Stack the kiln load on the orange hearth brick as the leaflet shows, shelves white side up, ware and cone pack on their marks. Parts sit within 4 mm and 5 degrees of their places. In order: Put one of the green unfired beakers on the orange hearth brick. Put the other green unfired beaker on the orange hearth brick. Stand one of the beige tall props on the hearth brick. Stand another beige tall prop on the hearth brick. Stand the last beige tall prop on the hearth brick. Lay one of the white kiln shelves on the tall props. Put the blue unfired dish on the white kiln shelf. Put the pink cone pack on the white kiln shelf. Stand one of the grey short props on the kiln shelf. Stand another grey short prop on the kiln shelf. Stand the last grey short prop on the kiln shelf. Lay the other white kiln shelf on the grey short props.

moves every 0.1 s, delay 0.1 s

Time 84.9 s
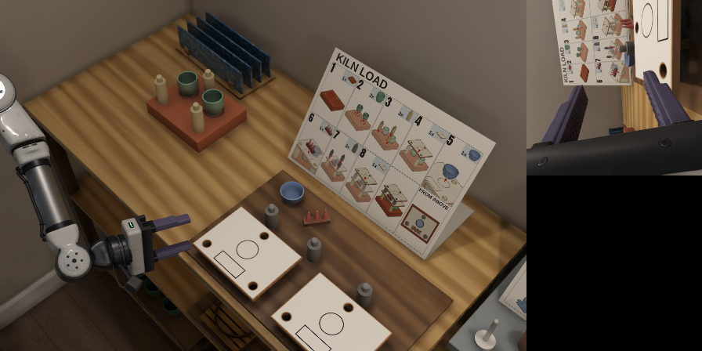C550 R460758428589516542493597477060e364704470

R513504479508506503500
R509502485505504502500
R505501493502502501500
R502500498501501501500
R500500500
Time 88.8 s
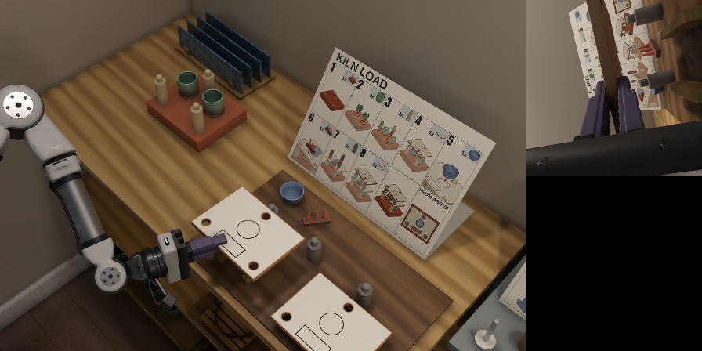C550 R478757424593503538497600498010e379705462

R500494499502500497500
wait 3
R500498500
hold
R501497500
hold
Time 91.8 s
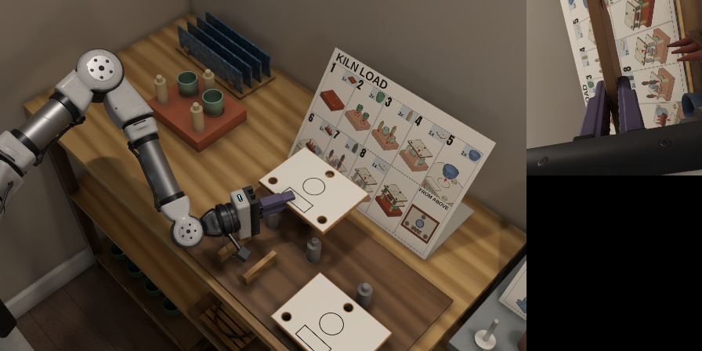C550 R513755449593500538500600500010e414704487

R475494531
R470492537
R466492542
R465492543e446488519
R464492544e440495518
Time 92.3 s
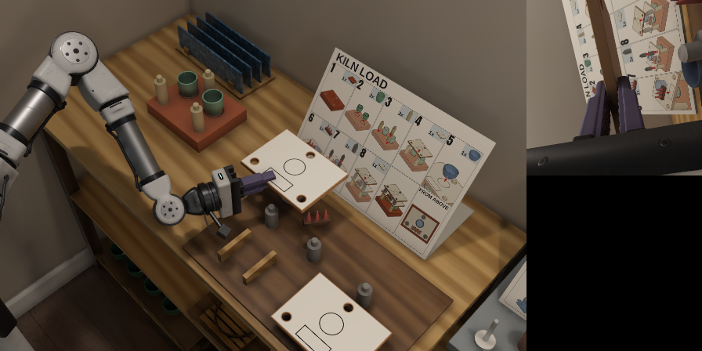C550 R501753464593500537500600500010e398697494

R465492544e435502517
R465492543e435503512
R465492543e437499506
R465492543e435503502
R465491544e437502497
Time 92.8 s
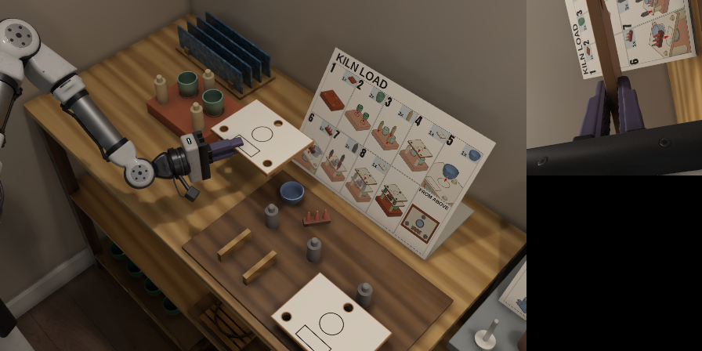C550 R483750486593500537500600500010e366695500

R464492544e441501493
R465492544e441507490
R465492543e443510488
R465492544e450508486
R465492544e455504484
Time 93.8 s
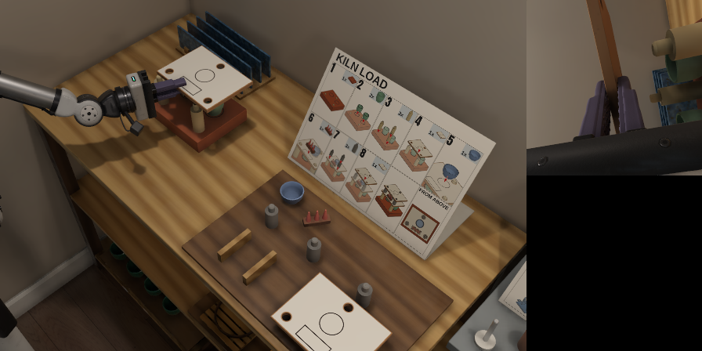C550 R449745529593501538499600500010e317701488

R485510519e489519496
R490508513e494514498
R495504506e496508499
R498500502e499504500
Re499502500
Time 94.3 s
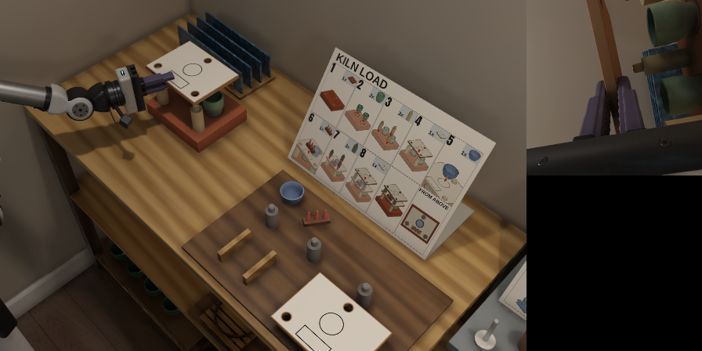C550 R441750538592500538499600500010e312708486

hold
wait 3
R499498499
hold
hold
hold
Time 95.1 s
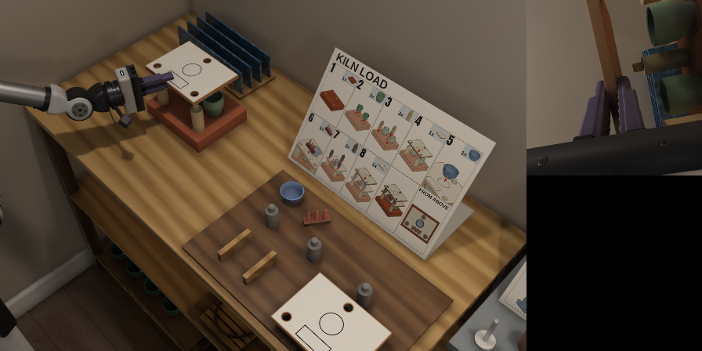C550 R441749538592500539499600500010e311708486

R500503499
R500508498
R500511498
R500509499
R500508500
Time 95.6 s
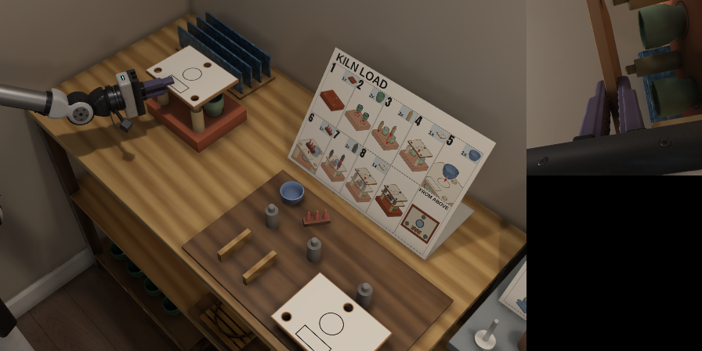C550 R441753537592500539500600500010e311710487

R500509500
R500510500
R499509499
R500505499
hold
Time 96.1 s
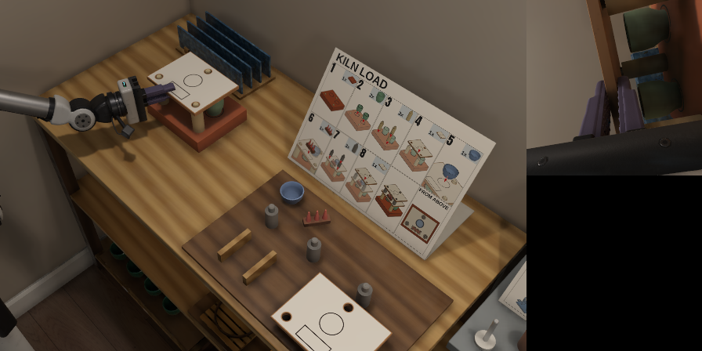C550 R441758537592500538499600500010e312714487

hold
hold
R499499500500500500510
R500499500500500500508
hold
hold
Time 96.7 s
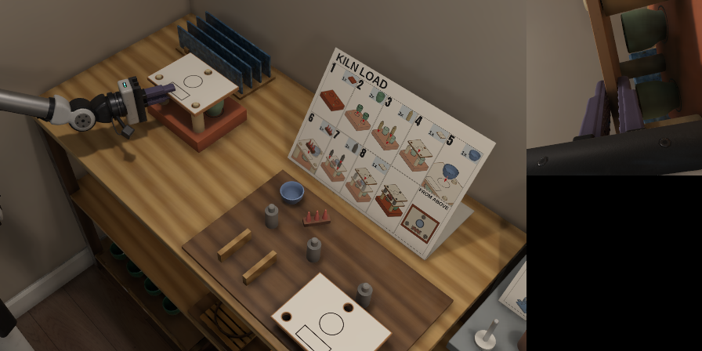C550 R441758537592501539499600500010e312714487

hold
hold
hold
hold
hold
hold
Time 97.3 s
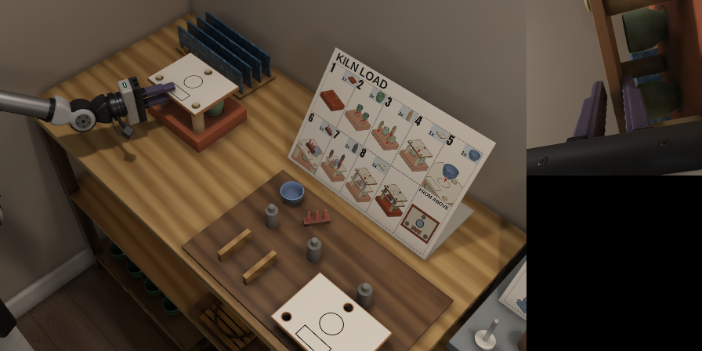C550 R441758537592500539499600500018e312714487

hold
hold
hold
R499501500
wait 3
R490500496
R479498491500500500540
R469491487500500500540
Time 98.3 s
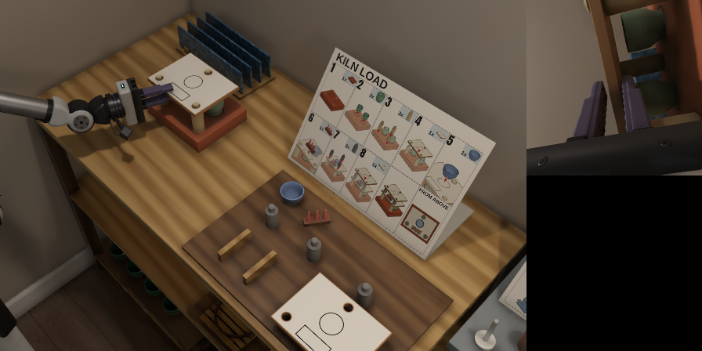C550 R438759537592501539499600500018e311714487

R469482485499500500540
R487475485495499500540
R509475483490499501535
R528486480485500502500e518470509
R534500477482499503500
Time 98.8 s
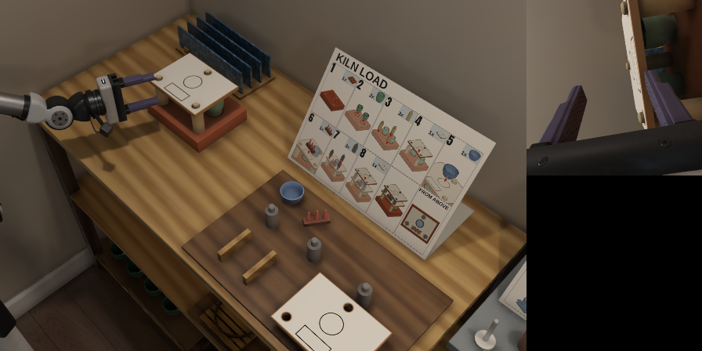C550 R433749529592505539498600491068e303705479

R536508475481499503500
R536509475481499504500
R535509475481499504500e538481517
R535509474481498503500e536486516
R535509475481498503500e534493515
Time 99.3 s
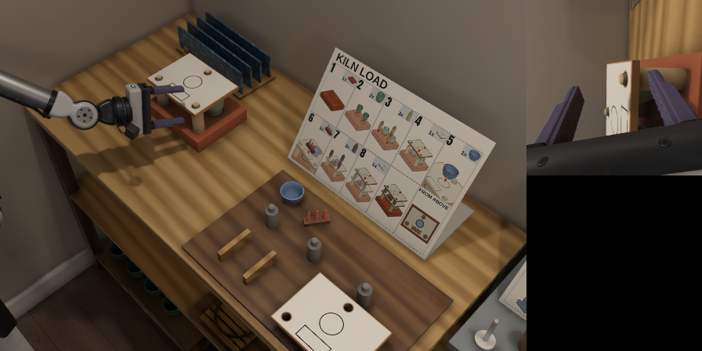C550 R450753516590523536493591459069e320690487

R535508475481499503500e536491513
R535508474480499503500e535494512
R535508474480499504500e537493510
R535508474481499504500e538494509
R535508475481499503500e538496508
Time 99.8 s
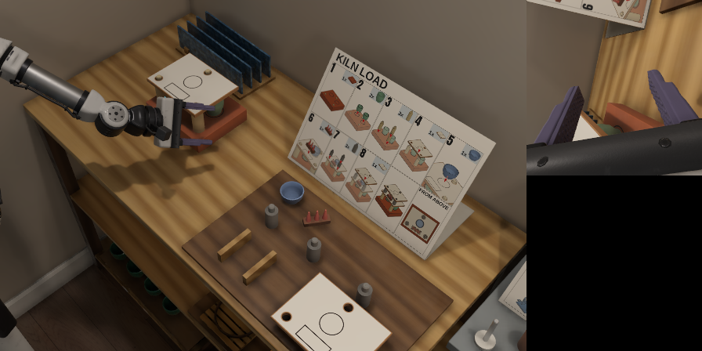C550 R468757503588539528490572431069e338687494

R535508474480498503500e538498507
R535508474480498503500
R535507473481499504500
R534507473481499504500
R534507474481499503500
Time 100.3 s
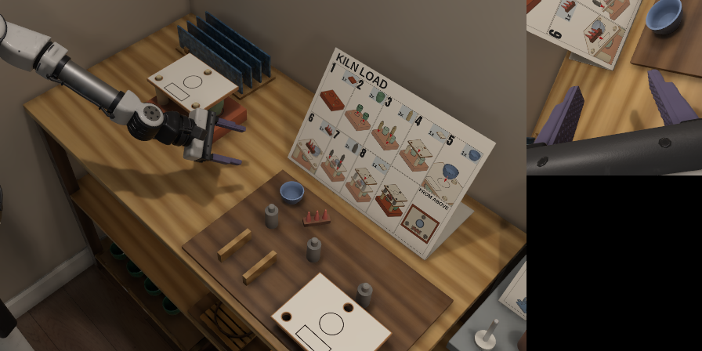C550 R486761490585551514489544411069e358685497

R534508474481499503500
R534507475482499503500
R532506475483499503500
R527505478485499503500
R522504482487499502500
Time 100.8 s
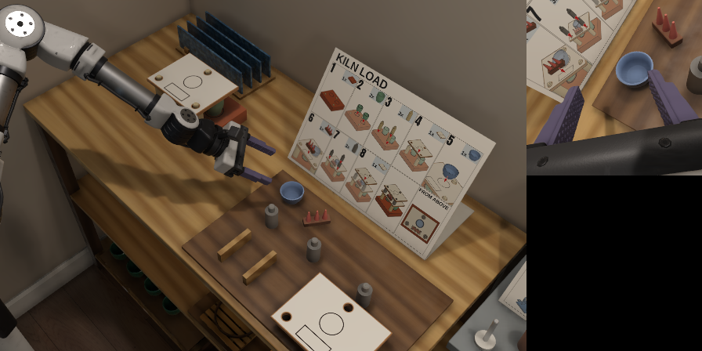C550 R503765477582558498489513401069e377684495

R517502488490499501500
R512503492493499501500
R506501496
hold
hold
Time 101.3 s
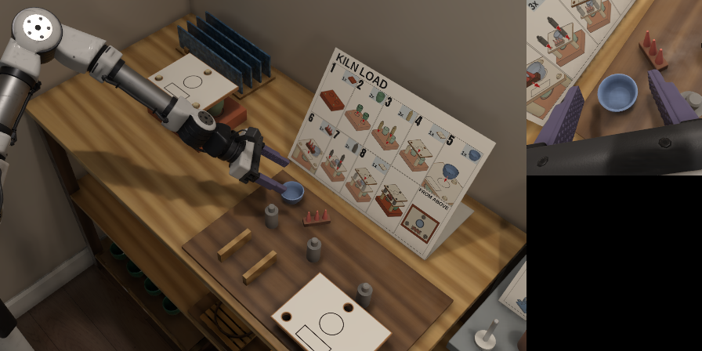C550 R509766472580559492490500400069e386684493

R500500500
hold
R501502500500498500500
R501505500500494500500
R504513500500492500497e503523508
R509522500500492500500e508534510
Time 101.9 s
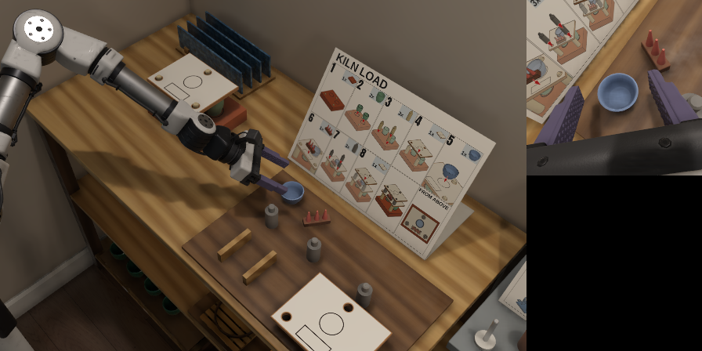C550 R510767472581559496495500400069e387685494

R511528501500494500500
R511526501500497500497
R508521501
R507516501
R504511500
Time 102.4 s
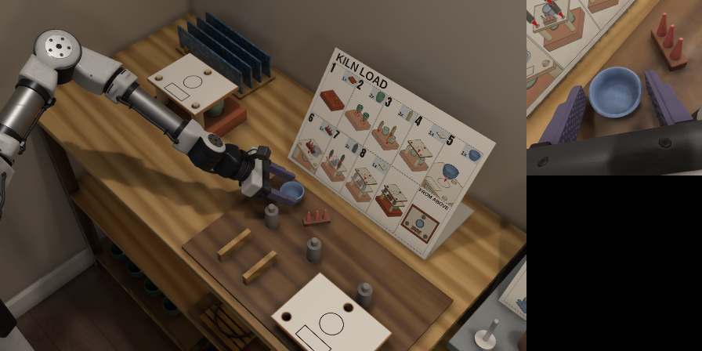C550 R514779472581559501502500400063e391700497

R502506500
hold
hold
R500500500500500500497
hold
hold
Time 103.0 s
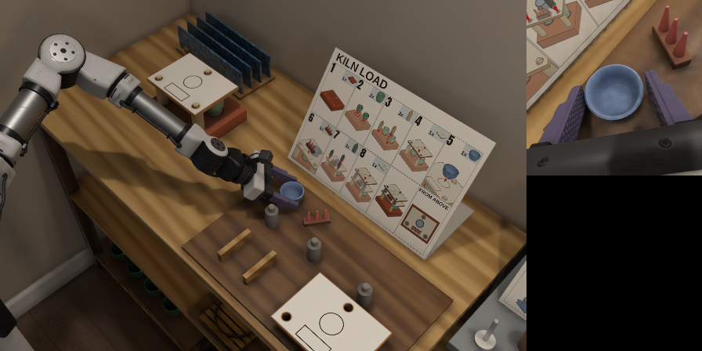C550 R515781472581559501502500400063e392703497

R500499500500500500497
hold
R500500500500500500497
hold
R500500500500500500497
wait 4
R500488501
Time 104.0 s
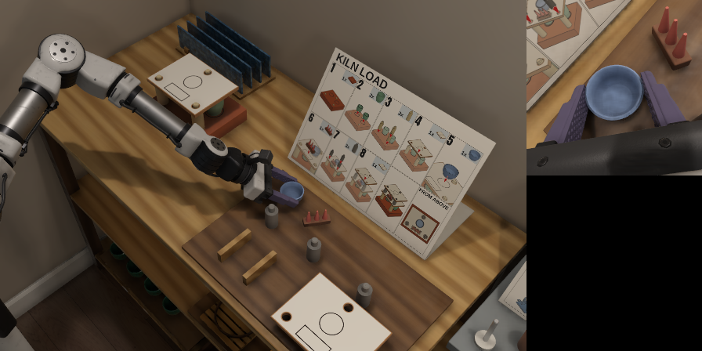C550 R515781472581559501502500400055e392703497

R499475502500499500500
R492462511500496500500
R482460521500493500500
R472465534500489500500e466472500
R466473541500487500500e456492507
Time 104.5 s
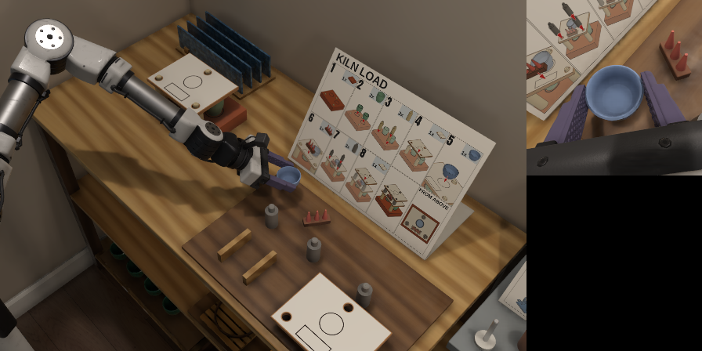C550 R512768477581559506507500400055e388690495

R463478545500485500500e450507511
R462479546500485500500e451509509
R462479546500485500500e453509506
R462478546500485500500e457503501
R461479545500485500500e459505499
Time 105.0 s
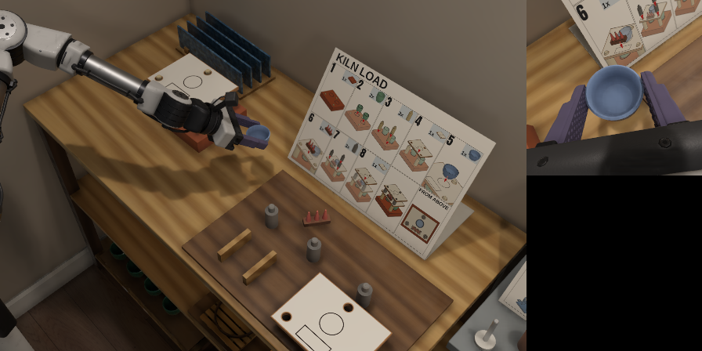C550 R494756498577559525531500405055e365690499

R461478546501485500500e462502497
R461479546500485500500e463507497
R462479545500485500500e467502495
R461482544500486500500e471496492
R463484543501487500500e476491491
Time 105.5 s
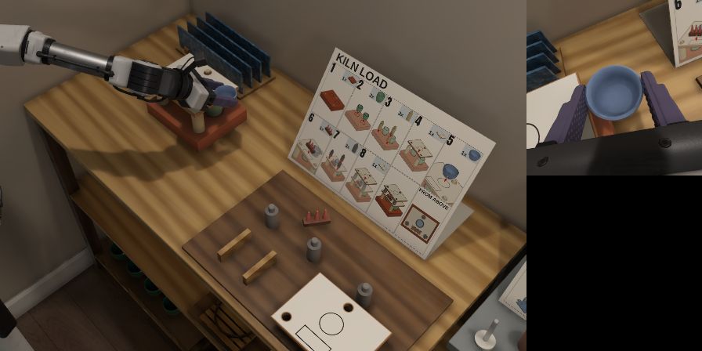C550 R474745521568559544555500416055e345692498

R467495538500489500500
R473504531500491500500
R480510522500494500500
R487509515
R494506507500499500500
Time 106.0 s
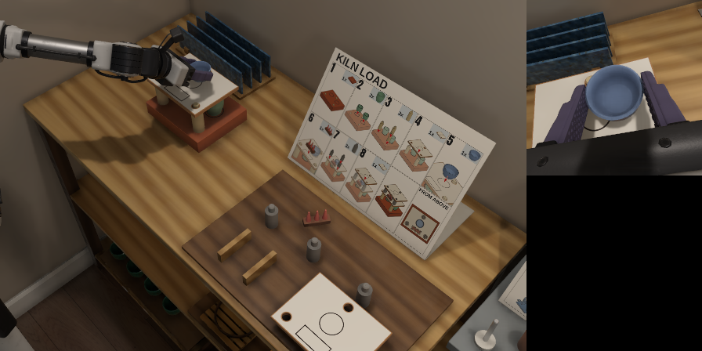C550 R459743539559559555568500427055e336691495

hold
hold
R500500500
hold
R497501504
R492504509
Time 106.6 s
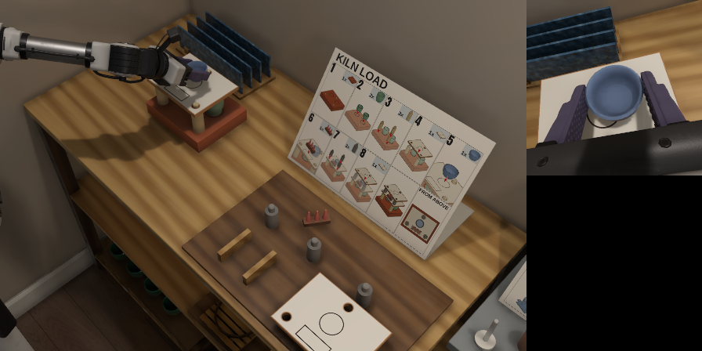C550 R457745541558559556569500428055e335692495

R489508513
R490512512
R494513507
R498513503
R500510500
